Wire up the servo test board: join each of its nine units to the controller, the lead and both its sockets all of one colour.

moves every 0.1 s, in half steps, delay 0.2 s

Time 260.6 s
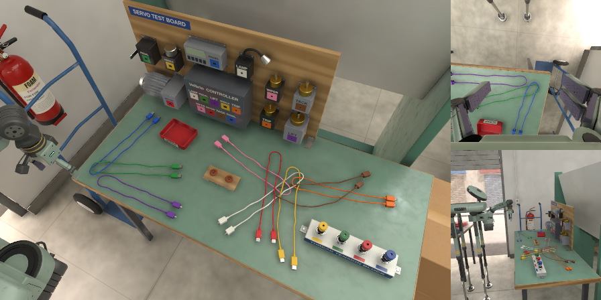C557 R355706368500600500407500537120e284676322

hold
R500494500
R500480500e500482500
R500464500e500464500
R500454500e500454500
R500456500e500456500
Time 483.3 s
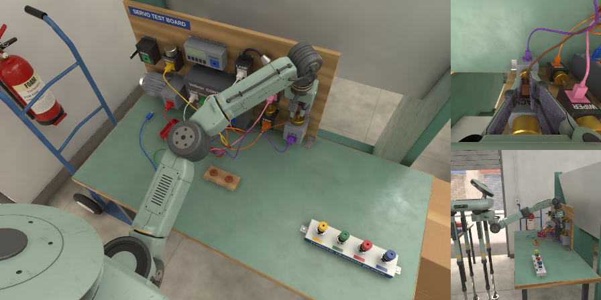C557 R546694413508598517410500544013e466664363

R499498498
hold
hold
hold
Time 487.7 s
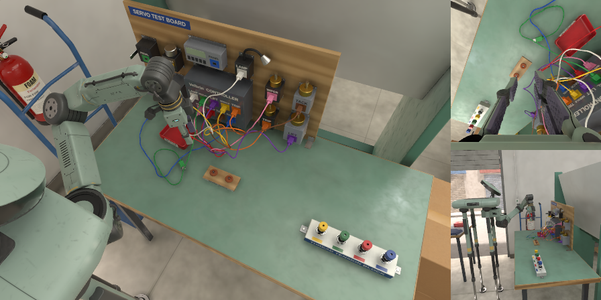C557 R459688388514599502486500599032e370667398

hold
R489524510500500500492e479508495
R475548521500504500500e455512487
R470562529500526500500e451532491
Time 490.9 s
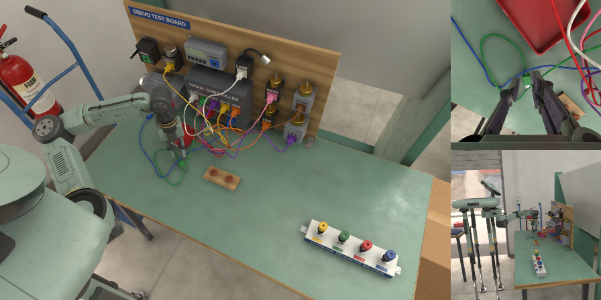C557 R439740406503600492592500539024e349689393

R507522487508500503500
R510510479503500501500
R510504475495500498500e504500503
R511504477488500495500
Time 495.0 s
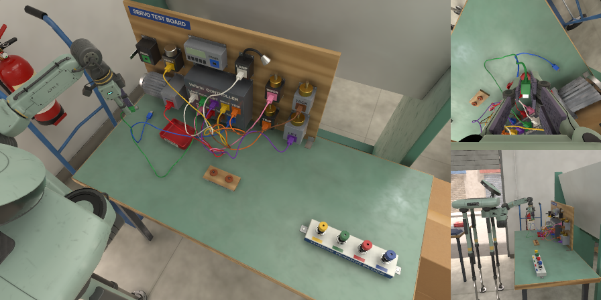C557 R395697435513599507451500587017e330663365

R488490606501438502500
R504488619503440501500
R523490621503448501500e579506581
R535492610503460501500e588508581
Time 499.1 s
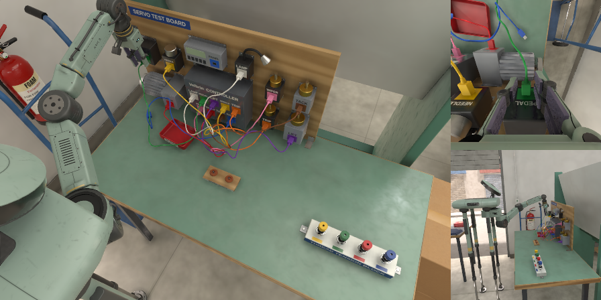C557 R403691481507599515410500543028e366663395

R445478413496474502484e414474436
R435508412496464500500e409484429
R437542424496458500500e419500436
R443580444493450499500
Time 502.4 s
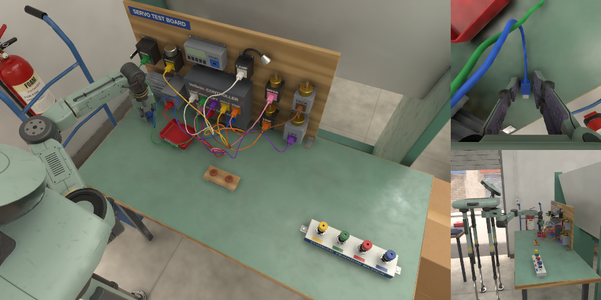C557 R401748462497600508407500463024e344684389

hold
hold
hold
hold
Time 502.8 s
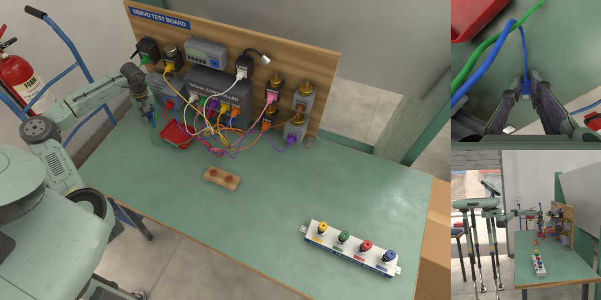C557 R401748462497600508407500463017e344684389

R483488484
R463472467500502500500e464478464
R452446457500506500500e455468451
R456424457500510500500e462462452
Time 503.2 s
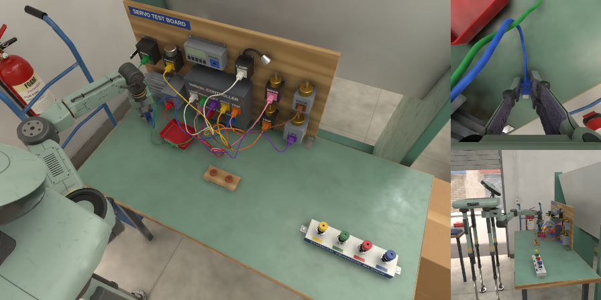C557 R397745458496600509407500464017e340682385

R466402468498514501500e478454460
R479384477497516499500e495448471
R492376484497520499500e506448481
R501378484500522500500e511450486
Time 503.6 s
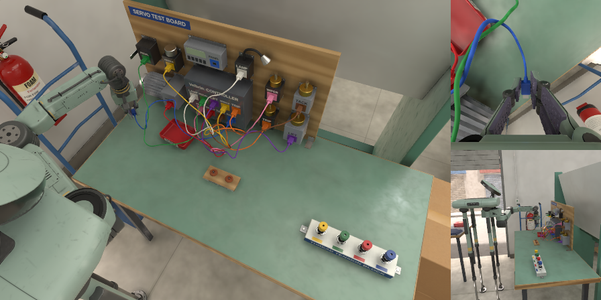C557 R390725451498600509404500473017e334672376

R511394477500520500500e512456487
R521418465498520501500e510464488
R543440452498520501500e509472491
R566454440500522500500e511482499
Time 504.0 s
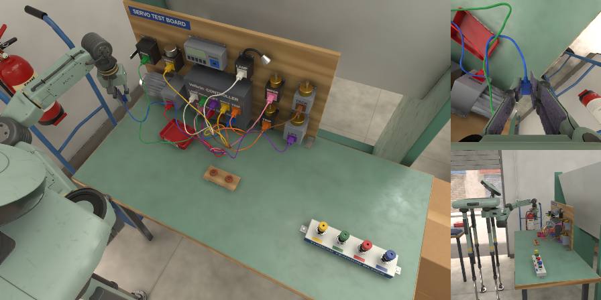C557 R393701444499600509401500490017e336663373

R586458439500526500500e518502522
R597452444498528501500
R605450452498528501500
R608450457499526498500
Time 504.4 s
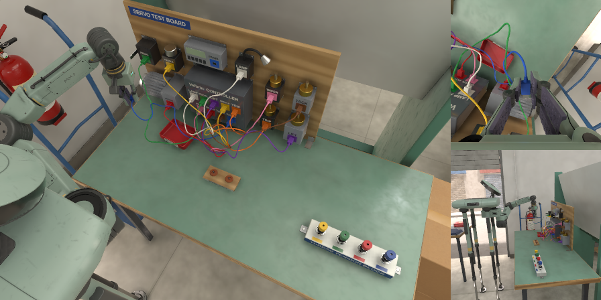C557 R409692433500600509400499506017e341660376

R611454467499526498500e569468535
R616458473499526498500e581466537
R622468484500524500500e591472539
R622478497500522500500e598480540
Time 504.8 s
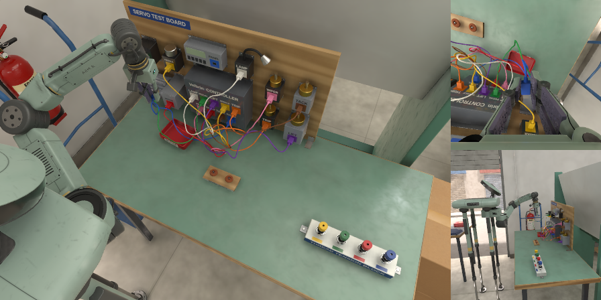C557 R433682425502600509403499526017e356653384

R616486518499520498500e602488538
R610490537501518497500
R596492562502514499500
R572492576502508499500
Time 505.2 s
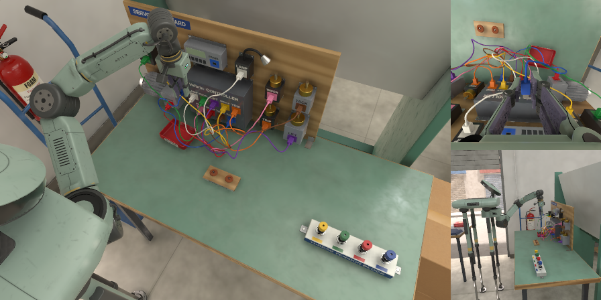C557 R459678428503600507409500541017e379650393

R547494571502504499500e575506512
R528498555504502498500
R512500532
hold
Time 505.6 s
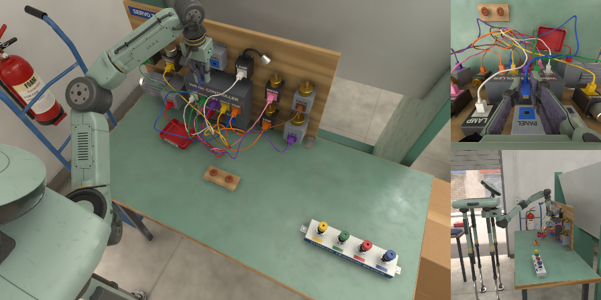C557 R471676442503600507411500545017e397652396

R497502504
hold
hold
hold
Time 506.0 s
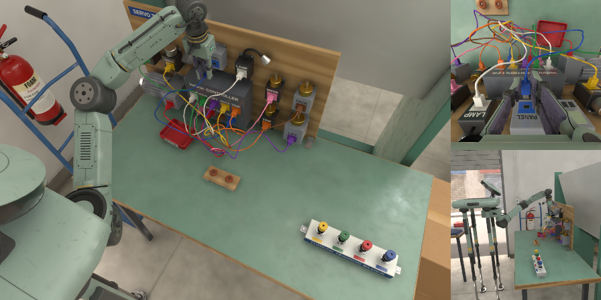C557 R471676443504600508411499545017e398652396

hold
hold
hold
hold
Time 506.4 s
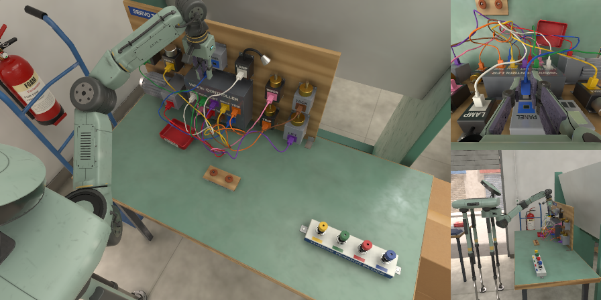C557 R471676444504600508411500545017e398652396

hold
hold
hold
R505498511504500498500
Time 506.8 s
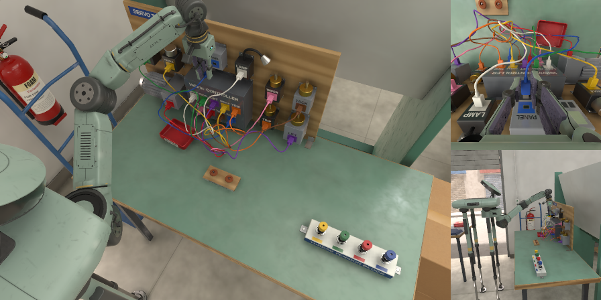C557 R471677444504600508411500545017e398652396

R510498520505500497500
R511500521505500497500
R511500521
R509500518
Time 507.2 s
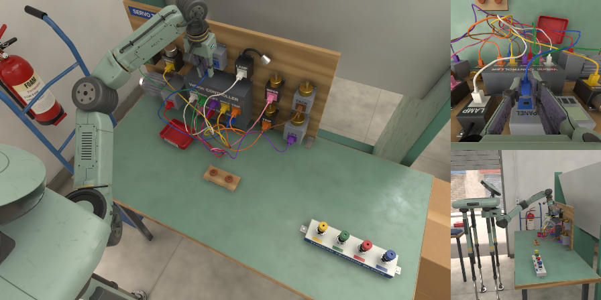C557 R472676447505599511411500545017e399653397

R508500516
R509500518
R510498520
R512500523
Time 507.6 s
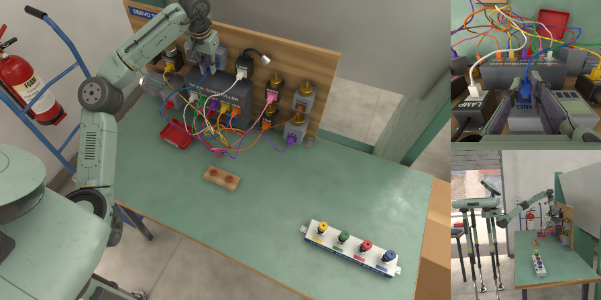C557 R474676450505599511411499545017e404654397

R514500524
R513500522
hold
R508500516504500496500
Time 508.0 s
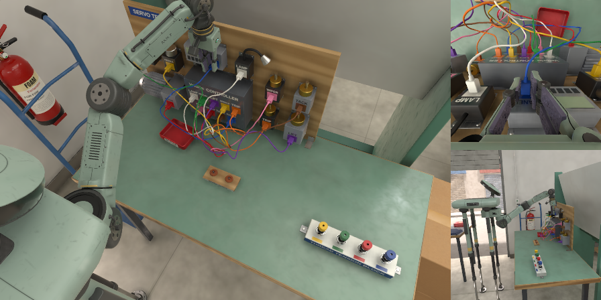C557 R475676452504600509411499545017e409654397

R507500514
R504500504
R500500496e474490497
hold
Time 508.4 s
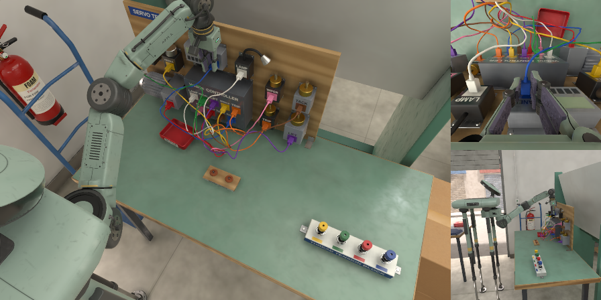C557 R475676452504599509410500544017e408654397

R498498496
hold
hold
R500498496500500500515
hold
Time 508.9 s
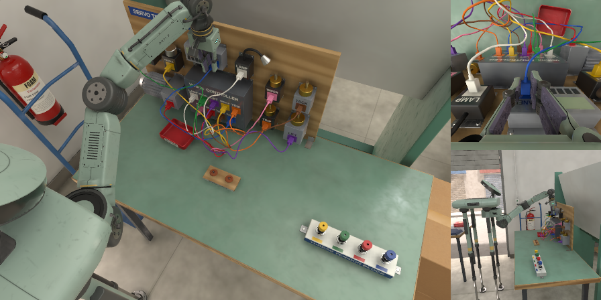C557 R475676452505599511410500544017e405653397

hold
hold
hold
hold
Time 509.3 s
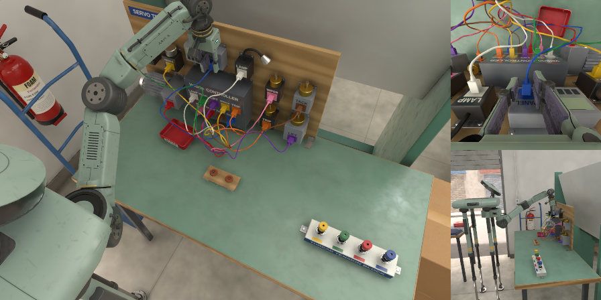C557 R475676451505599511410500544032e405653397

R494492492
R483478475
R460472455
R434480444e408480486
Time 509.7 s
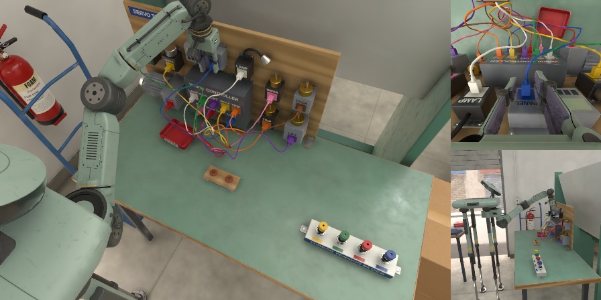C557 R473674449505599511410500544032e403652396

R410496440e385486480
R397514442e377500477
R394532448496502502500e378516476
R391542456e383524472
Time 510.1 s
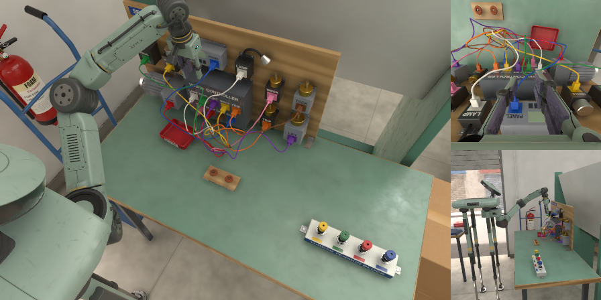C557 R456673437505599512410499544032e379650392

R391546461496500500500e387532467
R394550463e396536463
R393556464496500502500e400542456
R394556468495500503500e408546454
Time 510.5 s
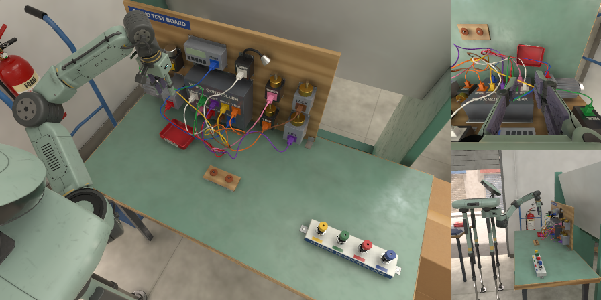C557 R432683428505599511411500545032e354656384

R395558470e412550450
R396560471e416554444
R397562473e421548432
R398562475496500502500e430524414
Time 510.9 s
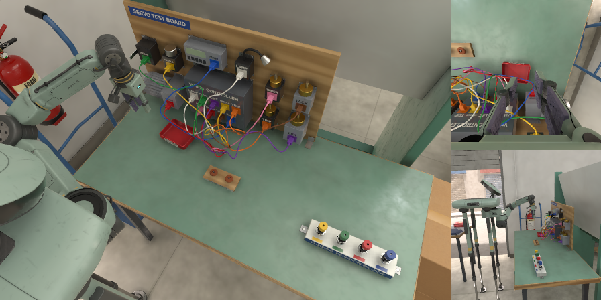C557 R410695421505599509411500545032e334667373

R399562477e438526412
R402560478e448520410
R414556480e459516418
R429546484e468524436
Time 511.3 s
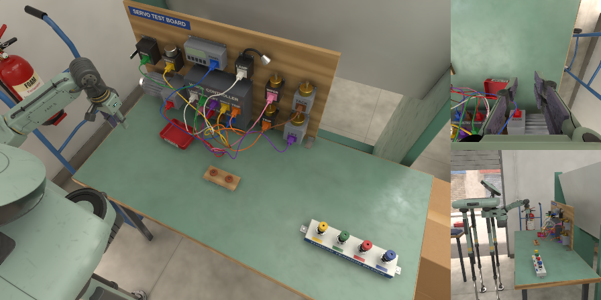C557 R385711416504600508410500545032e320673354

R454530489
R480512496
R495502498
hold
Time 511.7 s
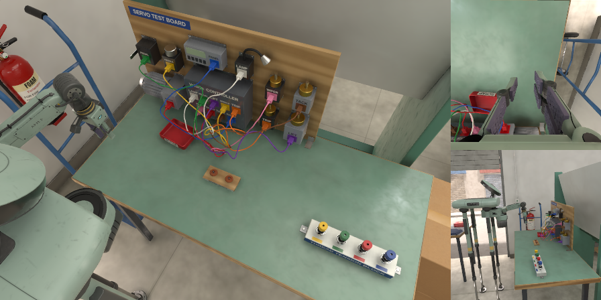C557 R377716414504600508411500545032e315678344

hold
hold
hold
hold
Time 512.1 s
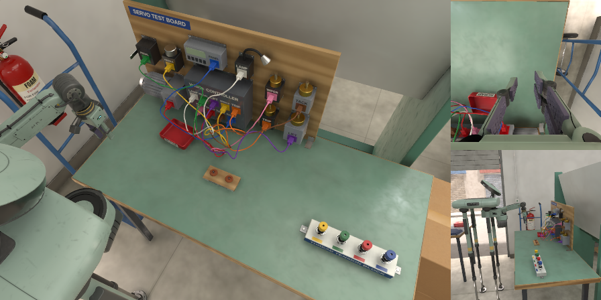C557 R377716413504600508411500545032e315678344

hold
hold
hold
hold
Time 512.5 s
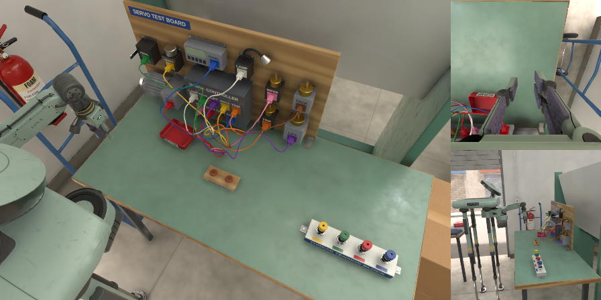C557 R377716413504600508411500545032e315677344

done
